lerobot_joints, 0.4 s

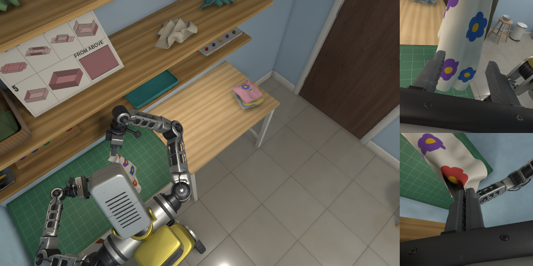R joints 101 36 -47 93 -57 108 -160, 365 -106 1284, -6 53 -84, -83 44 34, 2. L joints 58 39 -62 88 -39 72 -80, 413 29 1036, -36 -91 -21, -93 37 0, 57. Torso joints 426. Base. Camera -280 -73 2303, 38 -32 -86, -68 -73 -3
{"right_j1.pos": 101.3, "right_j2.pos": 35.7, "right_j3.pos": -46.7, "right_j4.pos": 93.0, "right_j5.pos": -57.4, "right_j6.pos": 108.4, "right_j7.pos": -159.8, "right_grip.pos": 2, "left_j1.pos": 58.2, "left_j2.pos": 38.7, "left_j3.pos": -61.5, "left_j4.pos": 87.7, "left_j5.pos": -39.3, "left_j6.pos": 72.0, "left_j7.pos": -79.9, "left_grip.pos": 52, "t1.pos": 425.8, "forward.pos": 0.0, "left.pos": 0.0, "turn_left.pos": 0.0}

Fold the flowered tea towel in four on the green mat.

{"right_j1.pos": 101.3, "right_j2.pos": 35.1, "right_j3.pos": -46.5, "right_j4.pos": 92.7, "right_j5.pos": -57.5, "right_j6.pos": 109.1, "right_j7.pos": -161.9, "right_grip.pos": 0, "left_j1.pos": 58.3, "left_j2.pos": 38.3, "left_j3.pos": -61.6, "left_j4.pos": 87.1, "left_j5.pos": -39.3, "left_j6.pos": 72.6, "left_j7.pos": -80.2, "left_grip.pos": 49, "t1.pos": 425.8, "forward.pos": 0.1, "left.pos": 0.0, "turn_left.pos": 0.0}
